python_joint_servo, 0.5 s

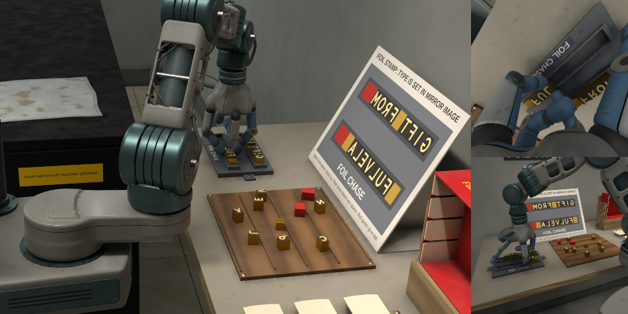R joints 9 -66 27 93 0 60 61, 453 323 30, 0 0 -100, 100 -7 0, 16, tips 0 -19 157, 125 0 137, 0 16 158, 24 0 98. Torso joints 533. Base. Camera -18 -1222 758, 27 87 -42, 96 -28 5
arm.servo_j([0.163, -1.154, 0.473, 1.620, 0.000, 1.048, 1.061])
arm.gripper.move(0.016)
arm.move_thumb(0.000, -0.019, 0.157)
arm.move_index(0.125, 0.000, 0.137)
arm.move_middle(0.000, 0.016, 0.158)
arm.move_ring(0.024, 0.000, 0.098)
torso.move(0.533)
base.move(0.000, 0.000, 0.000)

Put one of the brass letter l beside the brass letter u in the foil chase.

arm.servo_j([0.165, -1.155, 0.472, 1.622, 0.000, 1.046, 1.060])
arm.gripper.move(0.030)
arm.move_thumb(0.000, -0.028, 0.158)
arm.move_index(0.126, 0.000, 0.135)
arm.move_middle(0.000, 0.025, 0.158)
arm.move_ring(0.023, 0.000, 0.098)
